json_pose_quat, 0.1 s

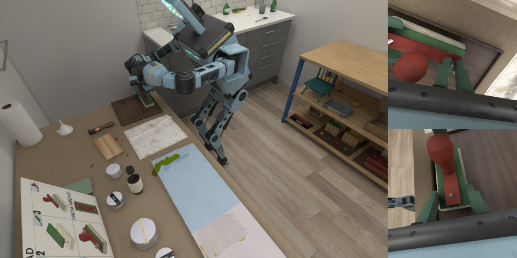R 512 -78 45, 3 76 -65, 100 -4 0, 51. L 517 27 59, 0 0 -100, -9 100 0, 13. Base. Camera 833 1173 845, -35 -65 -68, -86 51 -4
{"right": {"position": [0.512, -0.078, 0.045], "rotation": [0.289, -0.656, -0.628, -0.303], "gripper": 0.051}, "left": {"position": [0.517, 0.027, 0.059], "rotation": [0.002, -0.046, 0.999, -0.002], "gripper": 0.013}, "base": [0.000, 0.000, 0.000]}

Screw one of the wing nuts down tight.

{"right": {"rotation": [0.292, -0.653, -0.630, -0.303], "gripper": 0.041}, "left": {"position": [0.516, 0.026, 0.060], "rotation": [0.002, 0.073, 0.997, -0.002], "gripper": 0.000}}
